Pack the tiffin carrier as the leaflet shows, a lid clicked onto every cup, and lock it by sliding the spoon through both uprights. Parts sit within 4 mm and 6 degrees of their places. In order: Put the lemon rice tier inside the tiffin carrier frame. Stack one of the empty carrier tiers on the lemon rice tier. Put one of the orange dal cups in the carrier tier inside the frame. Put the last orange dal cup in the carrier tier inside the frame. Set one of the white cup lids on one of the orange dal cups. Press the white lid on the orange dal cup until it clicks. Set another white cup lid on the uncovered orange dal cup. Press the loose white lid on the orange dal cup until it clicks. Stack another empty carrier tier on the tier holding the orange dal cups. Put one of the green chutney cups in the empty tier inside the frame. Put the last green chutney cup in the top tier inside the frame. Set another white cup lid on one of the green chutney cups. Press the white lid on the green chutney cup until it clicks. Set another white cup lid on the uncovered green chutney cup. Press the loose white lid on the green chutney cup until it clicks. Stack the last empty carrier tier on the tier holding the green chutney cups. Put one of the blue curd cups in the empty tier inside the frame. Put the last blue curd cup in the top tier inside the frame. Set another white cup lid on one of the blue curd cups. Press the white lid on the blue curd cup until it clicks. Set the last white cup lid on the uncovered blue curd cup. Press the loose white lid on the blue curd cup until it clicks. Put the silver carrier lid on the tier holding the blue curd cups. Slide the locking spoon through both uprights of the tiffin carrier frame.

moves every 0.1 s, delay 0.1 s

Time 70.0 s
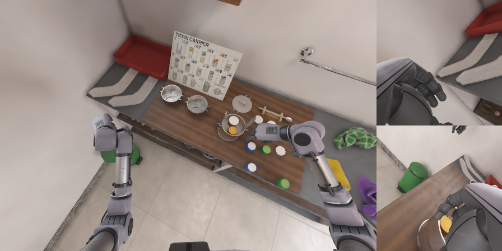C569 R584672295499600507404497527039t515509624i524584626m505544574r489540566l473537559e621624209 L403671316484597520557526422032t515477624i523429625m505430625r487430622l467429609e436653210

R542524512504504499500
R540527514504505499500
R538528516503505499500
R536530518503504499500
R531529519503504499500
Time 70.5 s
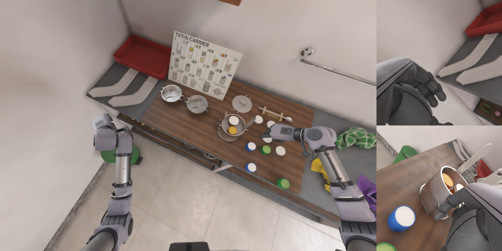C569 R608685302501599513406496535039t515509624i524584626m505544574r489540566l473537559e623623212 L403671316484597520557526422032t515477624i523429625m505430625r487430622l467429609e437653210

R524524515503503499500
R517517510502502499500
R509509505
hold
hold
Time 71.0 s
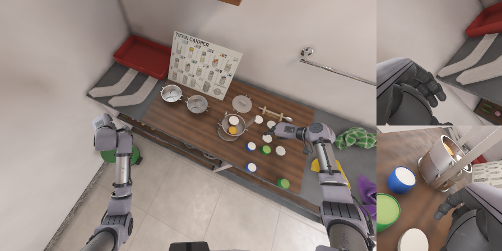C569 R620696309502598517408495539039t515509624i524584626m505544574r489540566l473537559e616628221 L403671316484597520557526422032t515477624i523429625m505430625r487430622l467429609e437653210

hold
R499508501500500499500t500496500i500503499
R499517501
R499521501i500503500
R500519501
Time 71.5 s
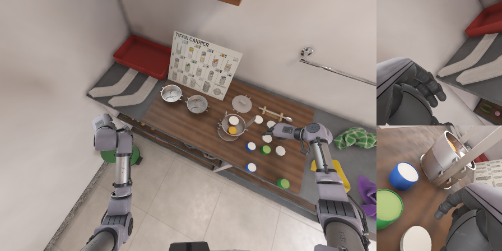C569 R620700309503598517408496539043t515507624i524586625m505544574r489540566l473537559e614630223 L403671316484597520557526422032t515477624i523429625m505430625r487430622l467429609e437653210

R501517500
R500514500
R500508500
hold
hold
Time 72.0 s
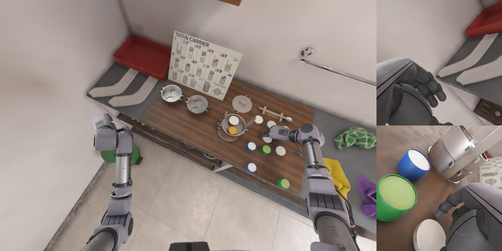C569 R620708309503598517408496539045t515506624i524587626m505544574r489540566l473537559e610632227 L403671316484597520557526422032t515477624i523429625m505430625r487430622l467429609e437653210

hold
R500500500501500500500t500501500
Rt500505500i500496500
hold
hold
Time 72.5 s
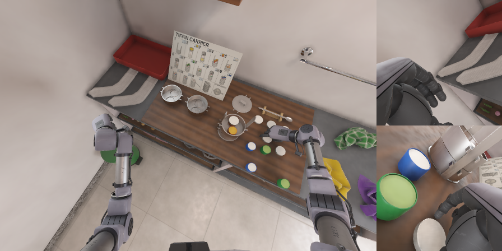C569 R620708309503598518408496539042t515507624i524585626m505544574r489540566l473537559e610632227 L403671316484597520557526422032t515477624i523429625m505430625r487430622l467429609e436653210

Rt500504500i500496500
Ri500496500
Rt500503500i500496500
Rt500503500i500495500
Rt500503500i500495500
Rt500499500i500499500
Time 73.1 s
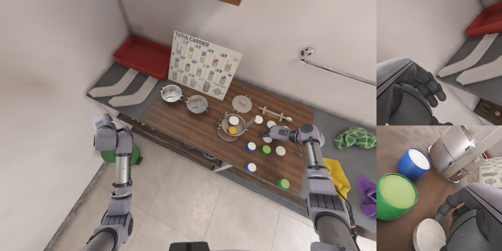C569 R620708310503598518408496539035t515511624i523579626m505544574r489540566l473537559e610632227 L403671316484597520557526422032t515477624i523429625m505430625r487430622l467429609e436653210

Rt500503500i500496499r500500499
Rt500507500i499493499m500500497r500500497l500500498
hold
Rt501509499i500493499m500500497r500500497l500500497
R500498500m500500497r500500497
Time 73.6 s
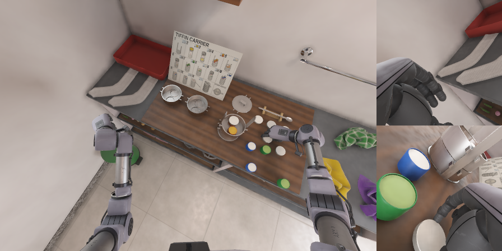C569 R620708310503598518408496539034t515512624i523577626m505544572r489540564l473537558e610632227 L403671316484597520557526422032t515477624i523429625m505430625r487430622l467429609e436653210

R499488500m500500497l500500498
R499475500i499492499m500500497r500500497l500500498
R493465498
R483461495m500500497r500501498l500501498
R468470491
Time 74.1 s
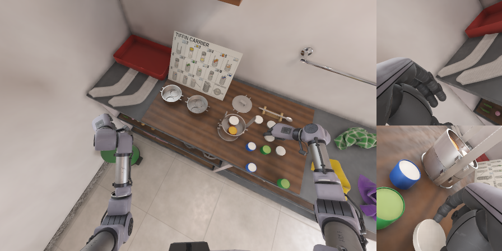C569 R619698309504598518408496539033t515512624i523577626m505544568r489540560l473537555e615629221 L403671316484597520557526422032t515477624i523429625m505430625r487430622l467429609e436653210

R457480489
R452485488m500501499r500501499l500501499
R452485489
R453485489
R452486488
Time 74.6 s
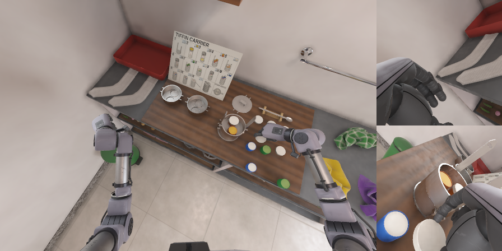C569 R597686304504598518408496539033t515512624i523577626m505545565r488542558l473539553e617629208 L403671316484597520557526422032t515477624i523429625m505430625r487430622l467429609e436653210

R453486488
R453486488
R453486489
R455486492
R462487507
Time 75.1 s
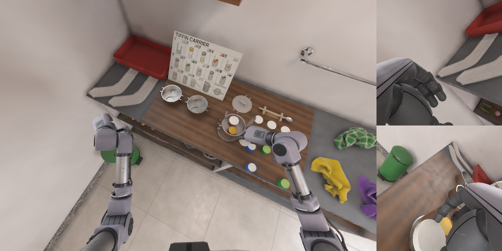C569 R571678297503598518408496539033t515512624i523577626m505545565r488542558l473539553e602641202 L403671316484597520557526422032t515477624i523429625m505430625r487430622l467429609e437653210

R474491524
R489498537
R502506541
R507513531
R504516518
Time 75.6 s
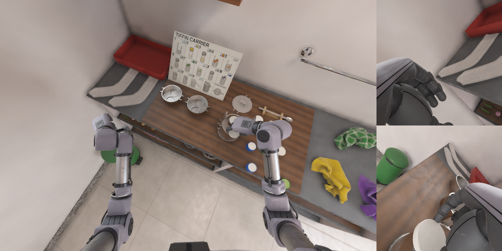C569 R560676310503598518408496539033t515512624i523577626m505545565r488542558l473539553e580650218 L403671316484597520557526422032t515477624i523429625m505430625r487430622l467429609e437653210

R501512507
hold
hold
hold
hold
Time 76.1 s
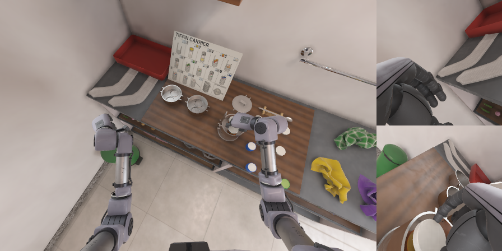C569 R561680315503598518408496539033t515512624i523577626m505545565r488542558l473539553e578650221 L403671316484597520557526422032t515477624i523429625m505430625r487430622l467429609e437653210

hold
R502506500
R504511499499500500500
R503512499
R501510500
R500509500
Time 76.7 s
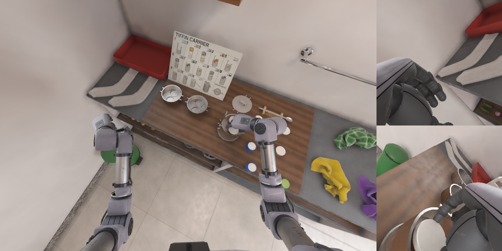C569 R562684315503598517408496539033t515512624i523577626m505545565r488542558l473539553e579650221 L403671316484597520557526422032t515477624i523429625m505430625r487430622l467429609e436653210

R500507500
R500505500
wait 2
Rt501506500i499494499
Rt501502500i500498500
Rt500499500i500501500
hold
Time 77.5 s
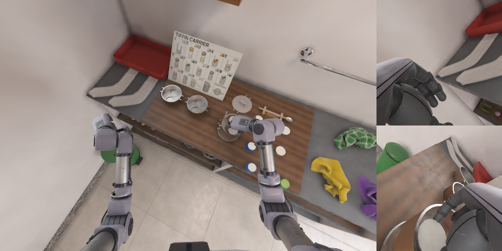C569 R562687315503598517408496539034t515512624i523578625m505545565r488542558l473539553e578650221 L403671316484597520557526422032t515477624i523429625m505430625r487430622l467429609e437653210

Rt500499500i500501500
Rt500499500i500501500
Rt500497500i500503500
Rt500497500i500503500
Ri500503500m500500501r500500501l500500501
Ri500502500
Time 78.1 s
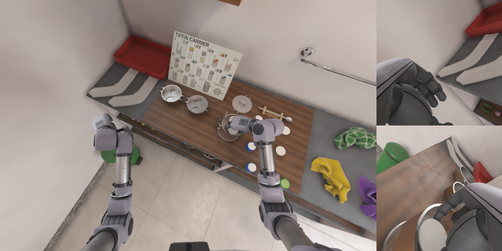C569 R562687315503598517408496539039t514509624i524582626m505545565r488542558l473539553e578650221 L403671316484597520557526422032t515477624i523429625m505430625r487430622l467429609e437653210

hold
Rt501498500
R500498500
R500490500
R502483499500500499500
R508485498497500493500t500501500m500499503r500499502l500499502
R514491497495500487500m500499505r500499505l500499504
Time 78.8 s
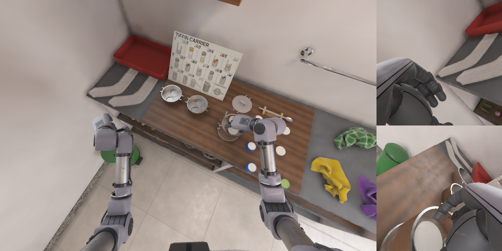C569 R562683315504598517408497539041t515507624i524583626m505545566r488542559l473539554e579650221 L403671316484597520557526422032t515477624i523429625m505430625r487430622l467429609e437653210

R516496497494500485500t500502500m500499506r500499505l500499504
R516499496493500485500m500500505r500499505l500499504
R510503497495500490500
R503507498m500500502
R502510497498500499500
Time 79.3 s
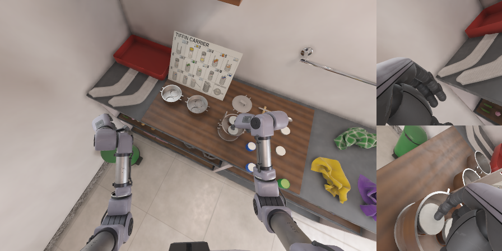C569 R570681313526596507410522538039t515509624i524583626m505544573r489540565l473537559e573650226 L403671316484597520557526422032t515477624i523429625m505430625r487430622l467429609e437653210

R503512495497500499500
R503515493496500499500
R504517491495500498500i500501501
R505517490i500502501
R504515491
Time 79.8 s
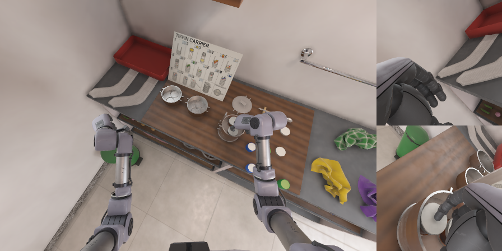C569 R570683312525597505410521538038t515509624i524582625m505544574r489540566l473537559e573650226 L403672317484597520557526422032t515477624i523429625m505430625r487430622l467429609e437653209

R503507495500500497500i500503502
R500498499503500498500i500503502
R497492500504499501500
R492487502505499506500
R488487504505500510500i500499499
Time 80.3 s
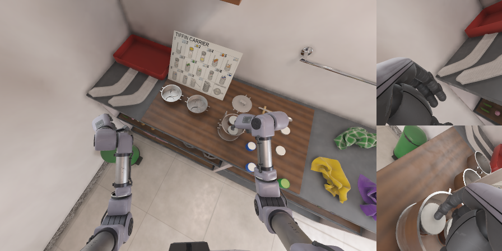C569 R570681312523597508409519538040t515509624i524585626m505544574r489540566l473537559e575650226 L403671316484597520557526422032t515477624i523429625m505430625r487430622l467429609e437653210

R485490504505500512500
R484492504505500512500
R488493503504500509500
R494496502502500505500
hold
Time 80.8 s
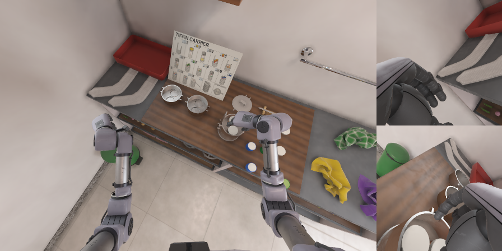C569 R562675315505598517408498539039t515509624i524584625m505544574r489540566l473537559e580649223 L403671316484597520557526422032t515477624i523429625m505430625r487430622l467429609e437653210

R499500500
hold
R500500498
R498500488
R495499475
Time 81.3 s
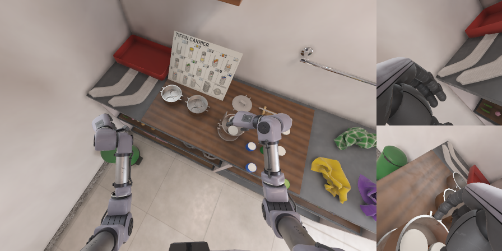C569 R561675314503598518408496539039t515509624i524584625m505544574r489540566l473537559e580649222 L403671316484597520557526422032t515477624i523429625m505430625r487430622l467429609e437653210

R493498464
R492498462500501500500
R492498472499504501500
R492497486498508502500
R494497497497512502500
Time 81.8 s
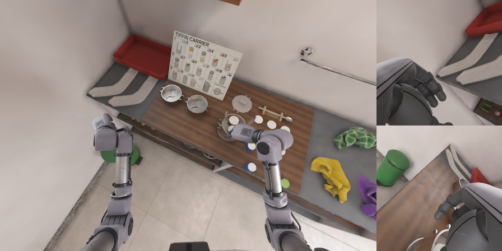C569 R557674298503599517410496543039t515509624i524584625m505544574r489540566l473537559e581650206 L403671316484597520557526422032t515477624i523429625m505430625r487430622l467429609e436653210

R496499501497515503500
R497500502497516503500
R497499502497517503500
R497498504497517503500
R497499504497517503500
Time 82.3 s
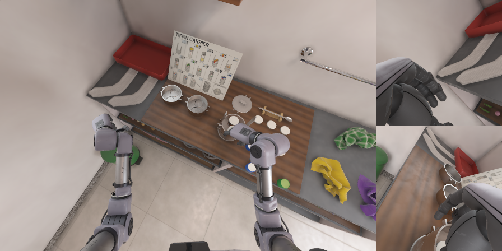C569 R555673298502599510427494568039t515509624i524584625m505544574r489540566l473537559e572653203 L403671316484597520557526422032t515477624i523429625m505430625r487430622l467429609e437653210

R497499505497516503500
R497498505497516502500
R497498505497516502500
R497499505497514502500
R498500503498508501500
